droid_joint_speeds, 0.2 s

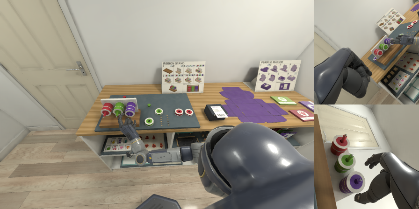R joints 50 30 -111 81 -99 -70 72, 554 -123 126, 87 -49 2, 34 62 71, 79, tips 15 0 124, 24 94 125, 6 94 125, -10 41 65, -21 39 59. L joints 69 66 -28 87 104 -103 -38, 437 344 348, 24 -35 -91, -52 74 -42, 0, tips 21 -44 80, 18 -47 124, 6 -44 74, -10 -40 66, -22 -39 60. Torso joints 586. Base. Head -33 42. Camera 103 -44 633, 62 -40 -67, -54 -84 0

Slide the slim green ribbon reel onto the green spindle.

[0.31, -0.09, -0.17, 0.37, 0.28, 0.12, -0.19, 0.25, 0.000, 0.016, 0.002, -0.005, -0.014, 0.000, 0.000, -0.013, 0.000, 0.000, 0.000, 0.000, 0.000, 0.000, 0.000, 0.00, 0.00, 0.00, 0.00, 0.00, 0.00, 0.00, 1.00, 0.000, 0.000, 0.000, 0.000, 0.000, 0.000, 0.000, 0.000, 0.000, 0.000, 0.000, 0.000, 0.000, 0.000, 0.000, 0.000, 0.000, 0.000, 0.00, 0.00, 0.00]
